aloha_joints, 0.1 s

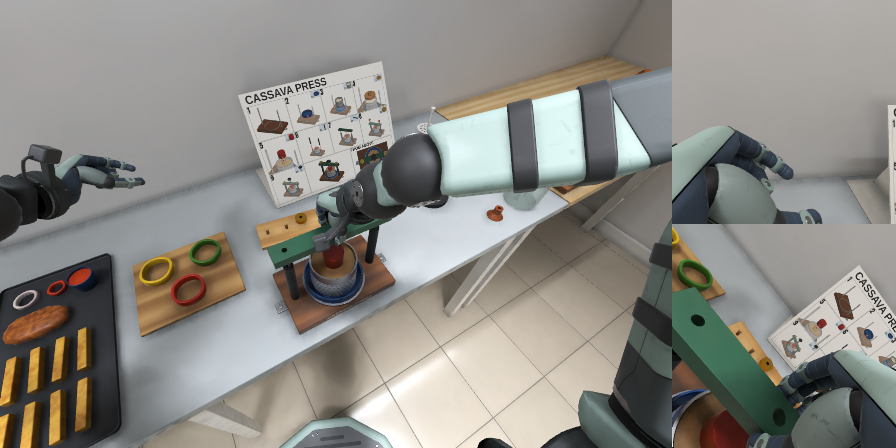R joints 143 19 53 122 40 1 -13, 455 -29 191, -1 2 -100, 91 41 -1, 31, tips 13 17 104, 17 61 105, 4 61 105, -11 61 102. L joints 144 81 51 116 41 12 -2, 551 313 270, 49 -66 -57, -81 -59 -1, 20, tips 13 -17 105, 13 -62 106, 6 -36 62, -8 -34 55. Torso joints 757. Base. Head -5 50. Camera 131 -5 605, 63 -6 -77, -9 -100 0
[2.506, 1.405, 0.897, 2.029, 0.720, 0.204, -0.031, 0.25, 0.013, -0.017, 0.105, 0.013, -0.062, 0.106, 0.006, -0.036, 0.062, -0.008, -0.034, 0.055, 2.503, 0.330, 0.919, 2.129, 0.690, 0.024, -0.218, 0.38, 0.013, 0.017, 0.104, 0.017, 0.061, 0.105, 0.004, 0.061, 0.105, -0.011, 0.061, 0.102, 0.757, 0.000, 0.000, 0.000, -0.093, 0.877]

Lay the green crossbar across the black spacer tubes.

[2.506, 1.405, 0.897, 2.029, 0.719, 0.205, -0.031, 0.25, 0.013, -0.017, 0.104, 0.013, -0.062, 0.106, 0.006, -0.036, 0.061, -0.008, -0.034, 0.055, 2.497, 0.315, 0.914, 2.134, 0.694, 0.046, -0.214, 0.20, 0.014, 0.036, 0.099, 0.017, 0.050, 0.103, 0.004, 0.054, 0.103, -0.010, 0.059, 0.102, 0.757, 0.000, 0.000, 0.000, -0.090, 0.876]
